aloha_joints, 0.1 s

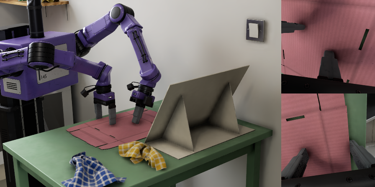R joints 107 10 66 106 -58 -79 41, 381 37 16, 3 -1 -100, -95 30 -3, 94. L joints 128 9 20 92 18 -50 -4, 505 87 15, -12 -41 -91, 30 85 -42, 0. Torso joints 664. Base. Camera 1570 -1428 685, -54 79 -28, 83 56 -3
[2.226, 0.159, 0.349, 1.613, 0.318, -0.868, -0.062, 0.00, 1.871, 0.173, 1.158, 1.856, -1.010, -1.376, 0.720, 1.00, 0.664, 0.000, 0.000, 0.000]

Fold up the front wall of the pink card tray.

[2.198, 0.150, 0.346, 1.600, 0.314, -0.866, -0.065, 0.00, 1.872, 0.170, 1.156, 1.845, -1.011, -1.382, 0.715, 1.00, 0.663, 0.000, 0.000, 0.000]
